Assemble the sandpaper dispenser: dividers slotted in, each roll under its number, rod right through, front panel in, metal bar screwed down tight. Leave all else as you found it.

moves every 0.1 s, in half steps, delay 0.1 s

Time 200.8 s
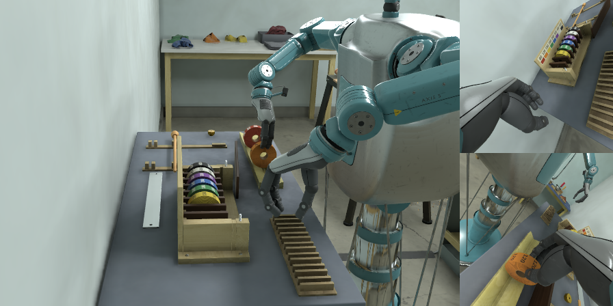C520 R530628633493600499510500401019t515528624i524562626m506563625e575551702 L529599456500600500591500459024t515473624i524434625m506433626e616526436

R498468501
R500446500
R502428499
R502416499
R499416496
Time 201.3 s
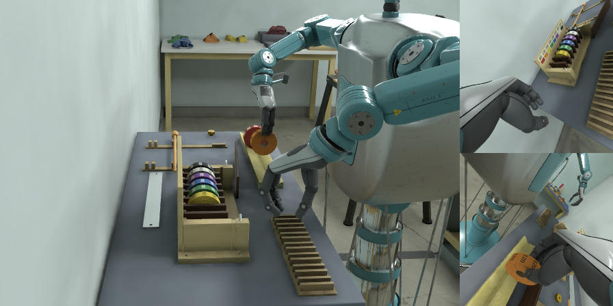C520 R530613633493600499510500401019t515528624i524562626m506563625e579546703 L529599456500600500591500459024t515473624i524434625m506433626e616526436

R491424477
R482436453500498500500
R473462427
R465486408e402524472
R464498398e393522460
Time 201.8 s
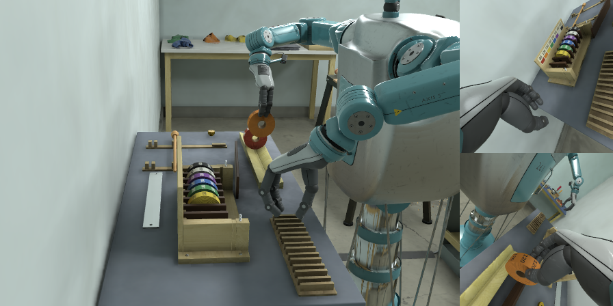C520 R525599619493600500511500401019t515528624i524562626m506563625e565549699 L529599456500600500591500459024t515473624i524434625m506433626e616526436

R464502398e394520449
R464502398e400520443
R463500398e407518435
R464500398e412514425
R464502398e419510421
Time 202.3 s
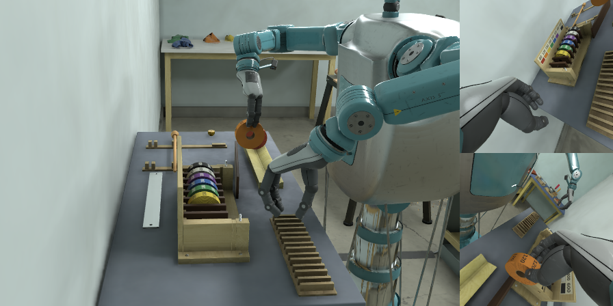C520 R515600592494600500511501401019t515528624i524562626m506563625e538554682 L529599456500600500591500459024t515473624i524434625m506433626e616526436

R464502398
R464500398
R465500400
R463500400
R463500400
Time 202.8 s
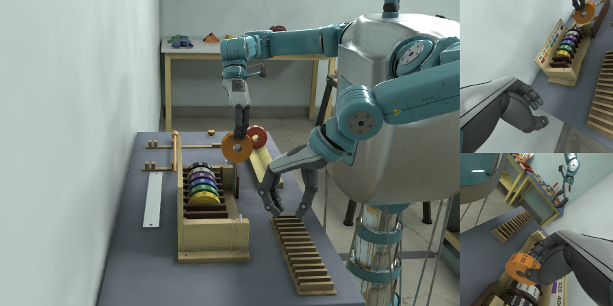C520 R506600565494600500511501401019t515528624i524562626m506563625e522556657 L529599456500600500591500459024t515473624i524434625m506433626e616526436

R463500398e467496401
R463502398e475494399
R463502400
R463502400
R463502400
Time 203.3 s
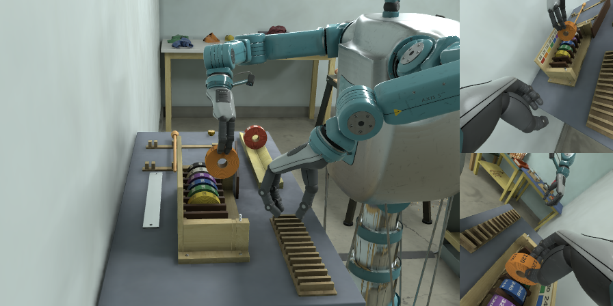C520 R496601537494600500511501401019t515528624i524562626m506563625e516555629 L529599456500600500591500459024t515473624i524434625m506433626e616526436

R465506406
R469512415e513492401
R476516438e514488425
R483516461e513494452
R489510484
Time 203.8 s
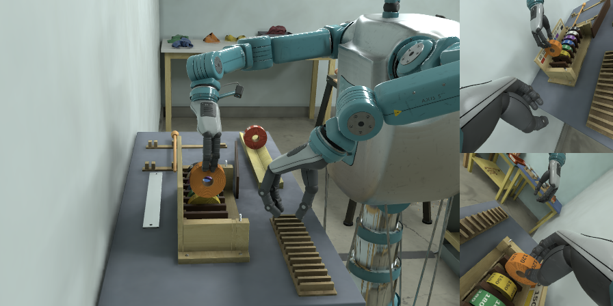C520 R490604518493600500511501401019t515528624i524562626m506563625e519554606 L529599456500600500591500459024t515473624i524434625m506433626e616526436

hold
R498500501
hold
R500500500
R502508499498502501500
R502520499498504501500
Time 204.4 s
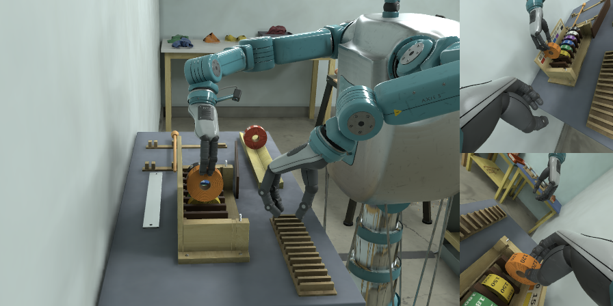C520 R489605517493600499510500401019t515528624i524562626m506563625e519555605 L529599456500600500591500459024t515473624i524434625m506433626e616526436

R501526498
R499526498500502500500
R500528500
R500530500
R500536500
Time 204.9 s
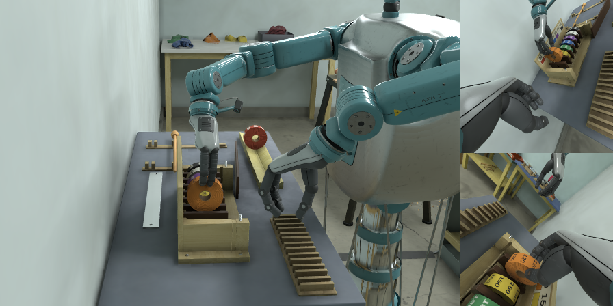C520 R489612517493600499509499400019t515528624i524562626m506563625e520559605 L529599456500600500591500459024t515473624i524434625m506433626e616526436

R500542500
R500544500
R500542500
R500536500
R500526500
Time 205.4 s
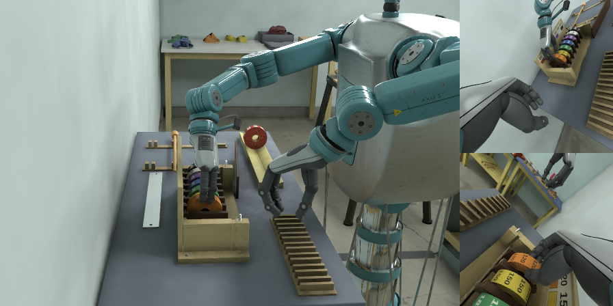C520 R489623517493600499509500400019t515528624i524562626m506563625e522565603 L529599456500600500591500459024t515473624i524434625m506433626e616526436

R502516499
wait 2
Rt501511497i499493498m500495498
R500500500t500504499i500498499m500498499
R499496498t500499500i500501500m500501500
R499494496t500499500m500501500
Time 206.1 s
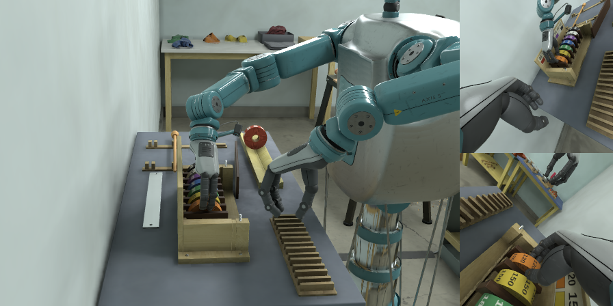C520 R490625517493600499509500400021t514527624i524563626m506563625e523566602 L529599456500600500591500459024t515473624i524434625m506433626e616526436

Rt500498500i500502500m500502500
Rt500498500i500502500m500502500
Rt500495500i500507500m500506500
Rt501494500i500508500m500507500
Rt501496500
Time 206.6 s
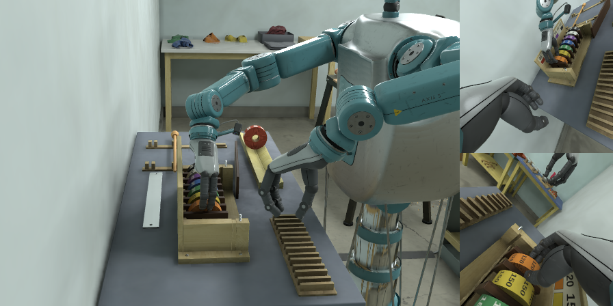C520 R489624516493600499509499400030t514523624i524568626m506568626e523566602 L529599456500600500591500459024t515473624i524434625m506433626e616526436

Rt501497500
hold
R501490502
R501470502t501497501e490478509
R503452518e480468533
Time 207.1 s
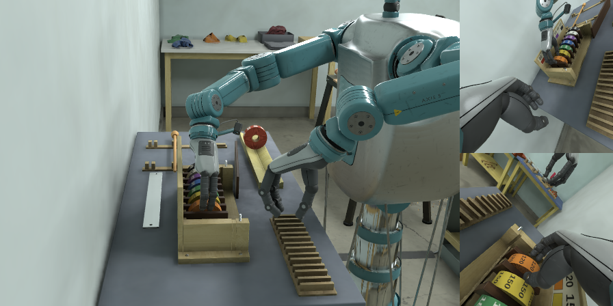C520 R490623516493600499509500400037t515521624i524572626m506572626e522564603 L529599456500600500591500459024t515473624i524434625m506433626e616526436

R511444545t500500501
R516456577t500502500
R522478598500500500500
R525496609501500502500e490490624
R526502613
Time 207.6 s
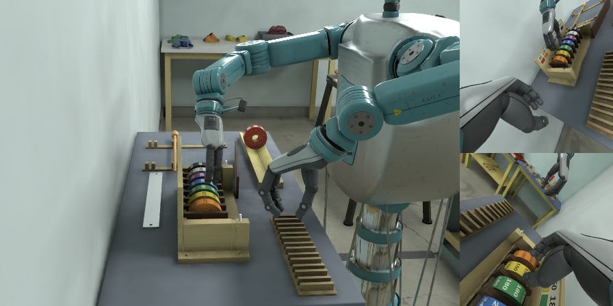C520 R493613534492600499508499400037t516521625i524572626m506572626e516558628 L529599456500600500591500459024t515473624i524434625m506433626e616526436

R526502613500498500500
R526500613
R524500614
R524502614e539492605
R526502613502500499500e546488601
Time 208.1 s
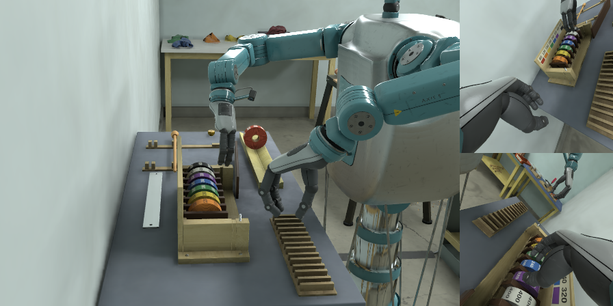C520 R500613564491600498509499400036t516521625i524572626m506572626e523558659 L529599456500600500591500459024t515473624i524434625m506433626e616526436

R526502611501500502500e555490599
R524502612
R524502614
R524500614502498499500
R526500611502498501500
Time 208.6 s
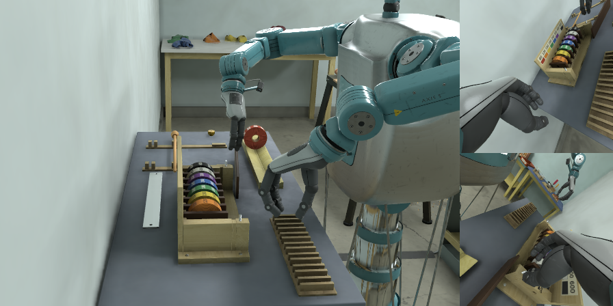C520 R506613594489599498509499400036t516521625i524572626m506572626e540555684 L529599456500600500591500459024t515473624i524434625m506433626e616526436

R526502611
R526502611
R526500611500500500500
R524500612
R524500612
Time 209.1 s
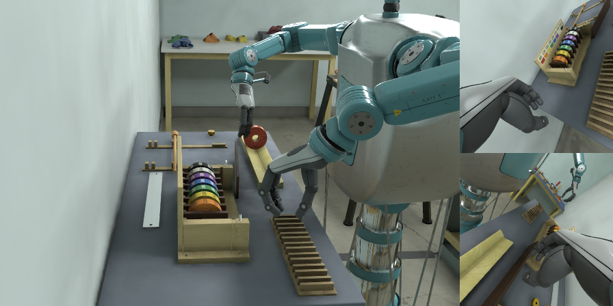C520 R513613623488599498509499400036t516521625i524572626m506572626e565551699 L529599456500600500591500459024t515473624i524434625m506433626e616526436

R524500612501498502500
R526500611
R524502612
R524500612
R524500612502500501500
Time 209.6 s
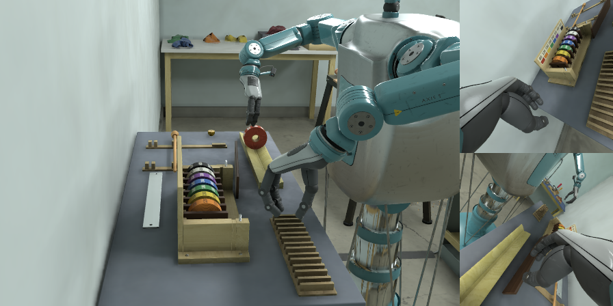C520 R519613653487599498510499401036t516521625i524572626m506572626e584544703 L529599456500600500591500459024t515473624i524434625m506433626e616526436

R525510607e544492502 Le500498500
R521524596501500502500
R514534571
R509540537
R503532512
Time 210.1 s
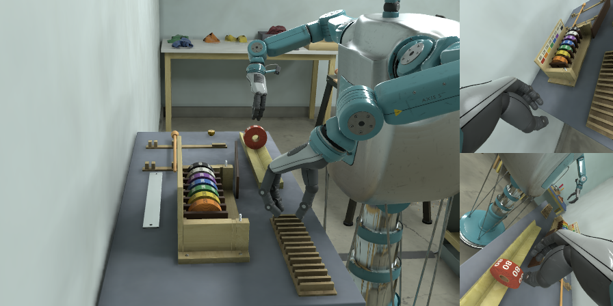C520 R525618677485599498510499401036t516521625i524572626m506572626e590543704 L529599456500600500591500459024t515473624i524434625m506433626e616526436

R501516502
hold
hold
R500514500
R501528502
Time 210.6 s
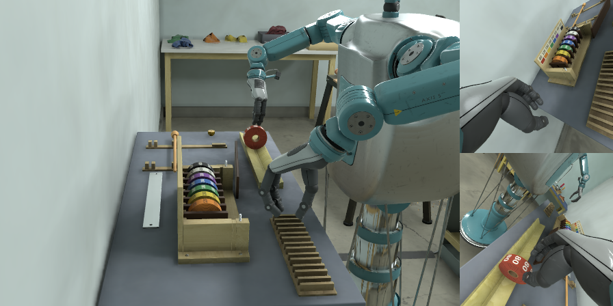C520 R525622678486599498510500401036t516521625i524572626m506572626e589544704 L529599456500600500591500459024t515473624i524434625m506433626e616526436

R502532501
R502526501
R500514500
hold
hold
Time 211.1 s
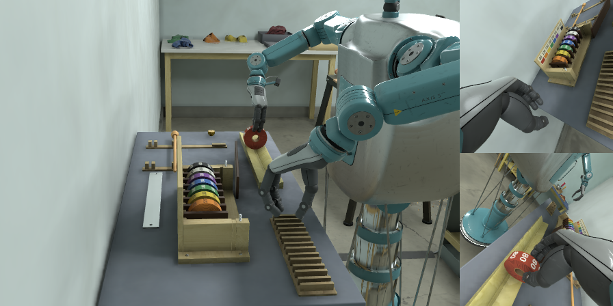C520 R525628678486599498510500401036t516521625i524572626m506572626e587545703 L529599456500600500591500459024t515473624i524434625m506433626e616526436

hold
Rt499506500i500494500m500495500
hold
Rt500506500i500493500m500494500
Rt500506500i500493500m500494500
Rt500506500i500493500m500494500
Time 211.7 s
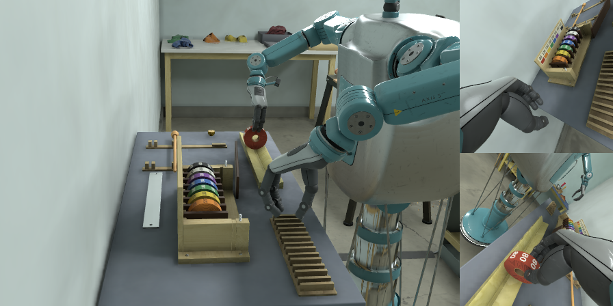C520 R525628678486599499510500401023t515527625i524565626m506566626e587545703 L529599456500600500591500459024t515473624i524434625m506433626e616526436

Rt500501500i500498500m500494500
Rt500505499i499497499m500498499
Rt501511497i499495498m500497498
Rt502517495i499492498m500495497
Ri499492497m500494497
Rt501517495i499490497m500492497
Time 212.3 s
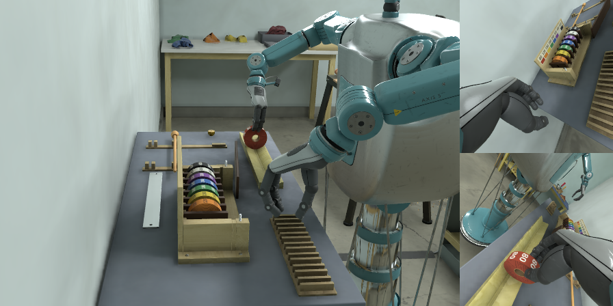C520 R525628678486599499510500401019t515529625i524563626m506564626e587545703 L529599456500600500591500459024t515473624i524434625m506433626e616526436

hold
hold
R500486500t502516495
R500468500
R500444500
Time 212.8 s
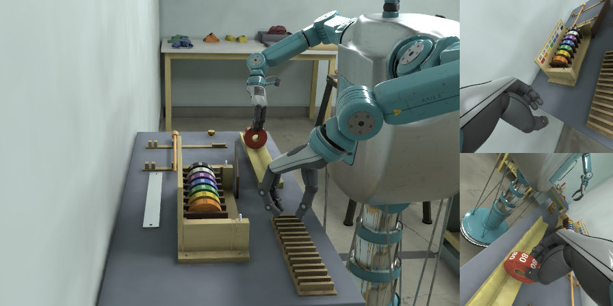C520 R525626678486599499510500401019t515529625i525563626m507564625e588544703 L529599456500600500591500459024t515473624i524434625m506433626e616526436

R500424500
R500414500
R499414496
R494424473
R488438443
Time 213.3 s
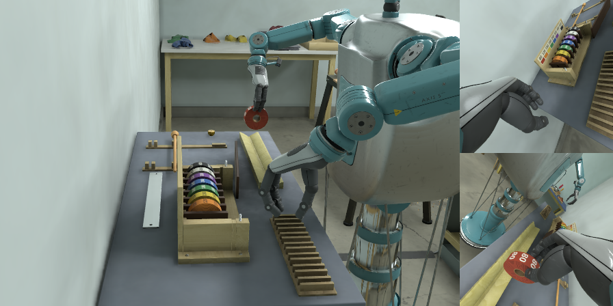C520 R525606677485599499510500400019t515529625i525562626m507563625e594541703 L529599456500600500591500459024t515473624i524434625m506433626e616526436

R482464416
R480490400
R477502392
R477502392
R477500392
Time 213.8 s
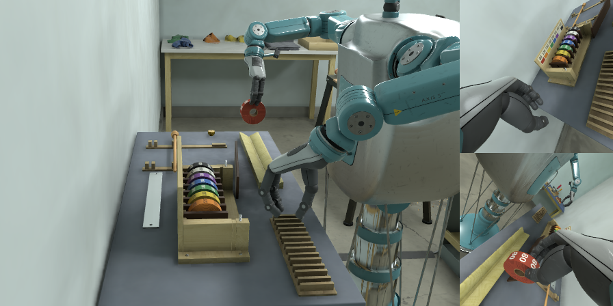C520 R520600653486599499510500401019t515529625i525562626m507563625e584543703 L529599456500600500591500459024t515473624i524434625m506433626e616526436

R477500392
R477500392
R477500392e414518477
R477500392
R477498392500500500500t503517495m499492497
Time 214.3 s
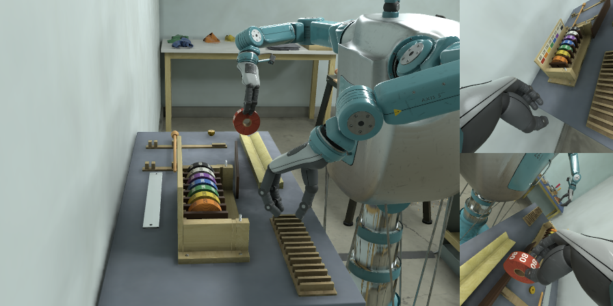C520 R514600624486599499510500401019t515529625i525562626m507563625e562549698 L529599456500600500591500459024t515473624i524434625m506433626e616526436

R479500392
R477500392
R477500392e410506434
R477500392
R477500392
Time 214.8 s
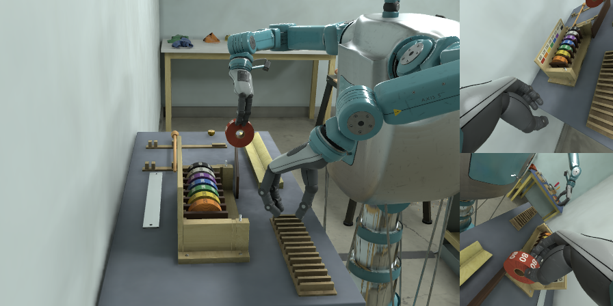C520 R508600595486599499510501401019t516529625i525563626m507563625e538552682 L529599456500600500591500459024t515473624i524434625m506433626e616526436

R477500392
R478500394
R478500394
R477500392e452498404
R477500392e459496399
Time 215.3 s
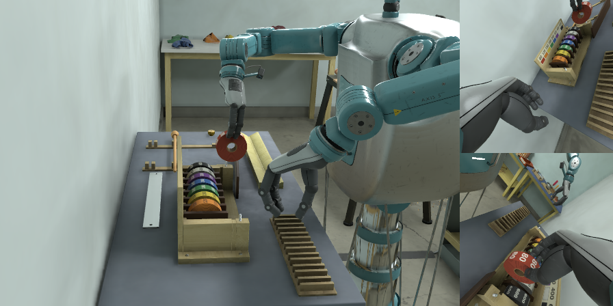C520 R502600567487599499510501401019t516529625i525563626m507563625e521554657 L529599456500600500591500459024t515473624i524434625m506433626e616526436

R477500392e467498399
R477500392e477504396
R477500392e484500394
R478500394e492498392
R476502395e502502389
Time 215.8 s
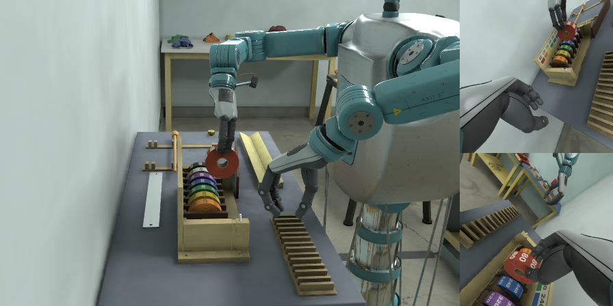C520 R497601537487599499510501401019t516529625i525563626m507563625e515553628 L529599456500600500591500459024t515473624i524434625m506433626e616526436

R474500395e511500387
R477506398e519500386
R480510408
R483516434
R488516460
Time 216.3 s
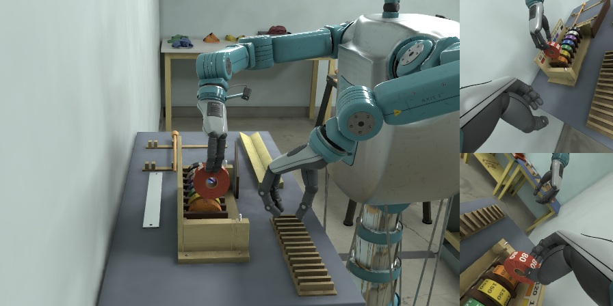C520 R491602511487599499510501401019t516529625i525563626m507563625e521554599 L529599456500600500591500459024t515473624i524434625m506433626e616526436

R493512483
hold
hold
hold
hold
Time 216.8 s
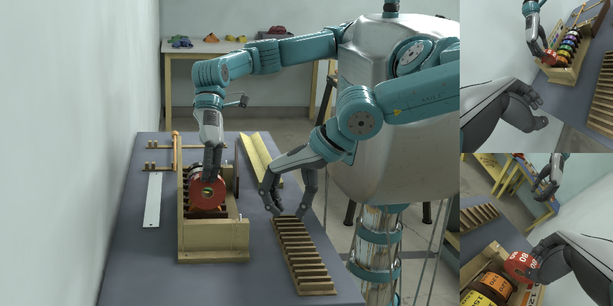C520 R490604507486599499510500401019t516529625i525563626m507563625e523555596 L529599456500600500591500459024t515473624i524434625m506433626e616526436

R498512499498500501500
R496526499
R498530499
R500526500
R500528500
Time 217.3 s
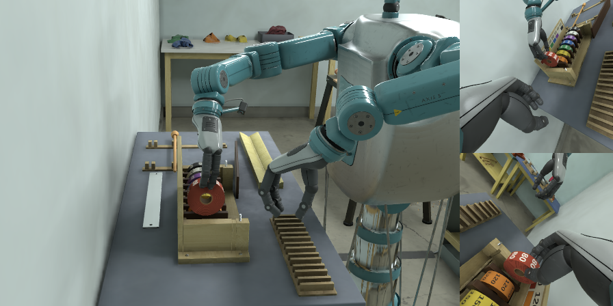C520 R490609507486599498510499401019t516529625i525563626m507563625e523558595 L529599456500600500591500459024t515473624i524434625m506433626e616526436

R501534502
R500540500
R500542500
R500542500
R500540500
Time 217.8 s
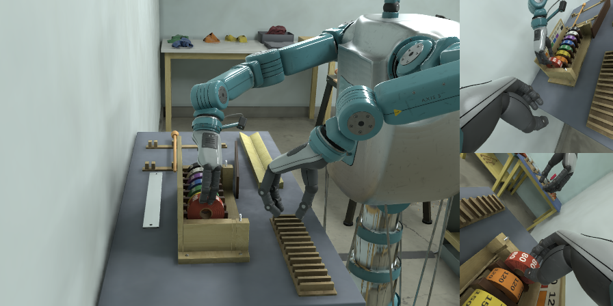C520 R490619507486599498510500401019t516529625i525563626m507563625e526564594 L529599456500600500591500459024t515473624i524434625m506433626e616526436

R500530500
R500522500
R500510500
hold
hold
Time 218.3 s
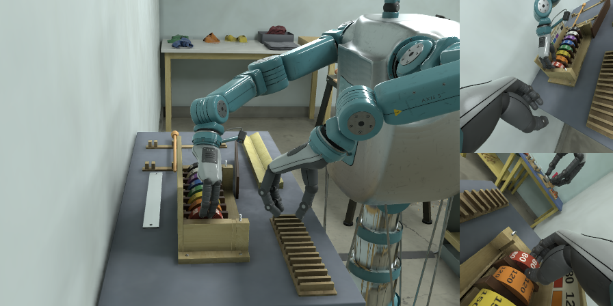C520 R490625507486599498510499401019t516529625i525563626m507563625e527566593 L529599456500600500591500459024t515473624i524434625m506433626e616526436

hold
R499500498t501508498i499495499m500496499
Rt500501500i500499500m500499500
R501496498t500499500i500501500m500501500
R501494496t500499500i500502500m500502500
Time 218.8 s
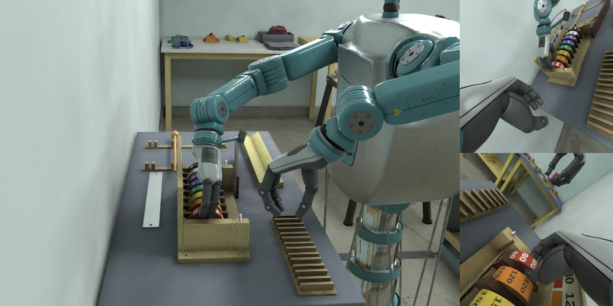C520 R490625507486599498510500401021t516527625i525563626m507563626e527566592 L529599456500600500591500459024t515473624i524434625m506433626e616526436

Rt500499500i500503500m500503500
Rt500498500i500503500m500503500
Rt500493499i500508499m500507499
Rt500494499i499506499
Rm500504500
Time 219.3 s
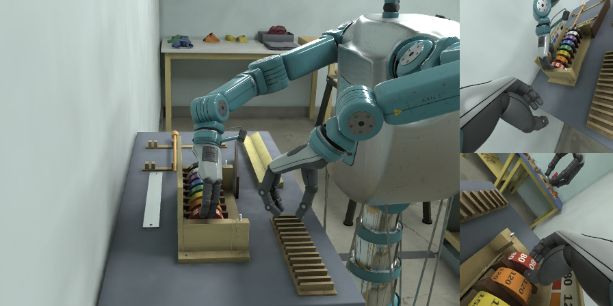C520 R490624507486599498510499401031t516523624i525569626m507569625e527566592 L529599456500600500591500459024t515473624i524434625m506433626e616526436

Rt499497500
hold
R499490502t499497501
R499470502
R499456519499506498500e474474539
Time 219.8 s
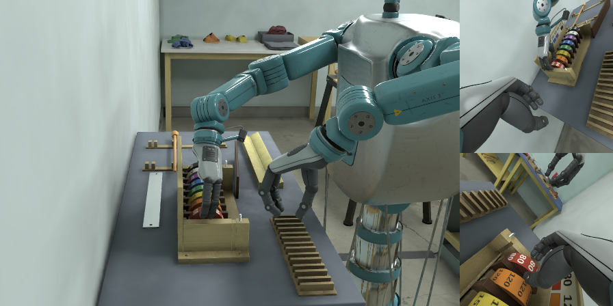C520 R490623507486599498510500401036t515521624i524572625m507572626e526565593 L529599456500600500591500459024t515473624i524434625m506433626e616526436

R499452546499514496500t500499500e460470578
R495464578499522496500t500502500e456476608
R497484599496528495500e462486623
R497496607498532494500
R498500609498534494500
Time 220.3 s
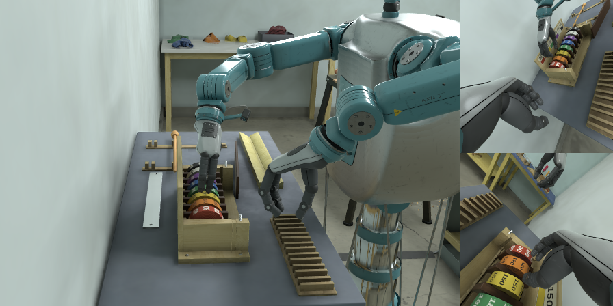C520 R489614524488599499492498400036t515521625i524572625m507572626e517559620 L529599456500600500591500459024t515473624i524434625m506433626e616526436

R498500609498534494500
R498500611498534494500
R498500609500532494500
R496500609498532494500e521494596
R496502609498534494500e527494594
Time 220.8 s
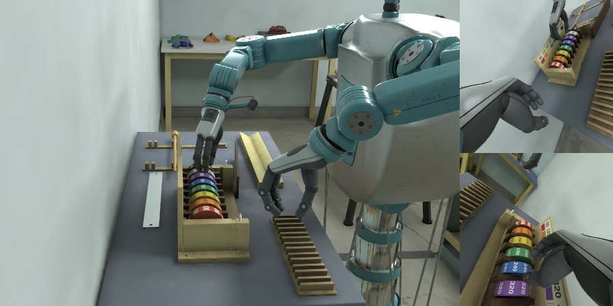C520 R488614554492600500462497408036t515521625i524572625m507572626e519558648 L529599456500600500591500459024t515473624i524434625m506433626e616526436

R496500609498534494500e534496590
R494502610500532494500e539496585
R492502610500532494500
R490504609500532494500
R485504608499532496500
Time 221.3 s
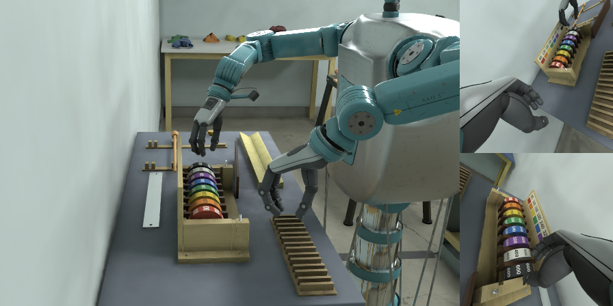C520 R487615583497600500436499423036t515521625i524572625m507572626e530557671 L529599456500600500591500459024t515473624i524434625m506433626e616526436

R478506606499530498500
R474508605499528498500
R468508605499528498500e542486544
R463510604499528498500
R461512603499526498500
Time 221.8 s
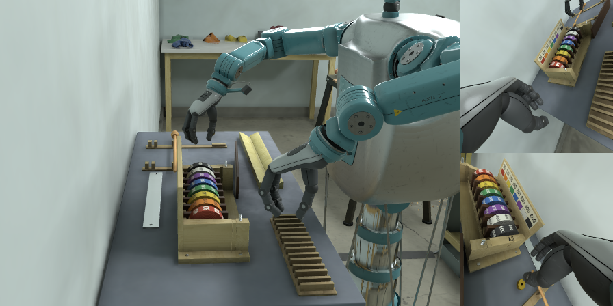C520 R480616611499600500417499444036t515521625i524572625m507572626e542555685 L529599456500600500591500459024t515473624i524434625m506433626e616526436

R458514601502526499500
R456514600502526499500
R458514599500524500500
R458514599501524502500
R456514602501524502500
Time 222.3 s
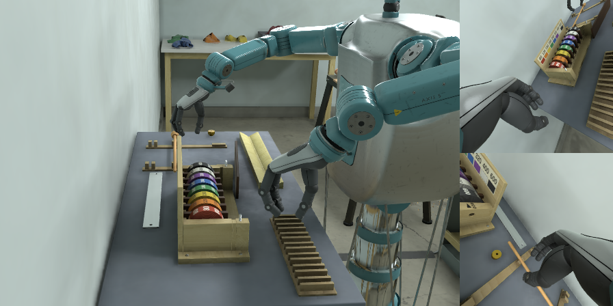C520 R469620638500600499407500464036t515521625i524572625m507572626e548555690 L529599456500600500591500459024t515473624i524434625m506433626e616526436

R456516600500524500500e502496501
R456518600502526499500
R461528588502524501500
R468548571500518500500
R480558547500512500500
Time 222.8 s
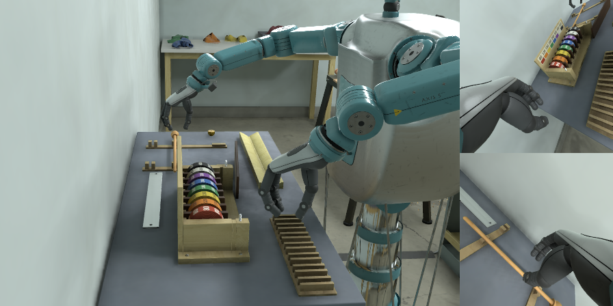C520 R458626663500600500401500485036t515521625i524572625m507572626e547557688 L529599456500600500591500459024t515473624i524434625m506433626e616526436

R490550522
R498534507
hold
hold
R500500500
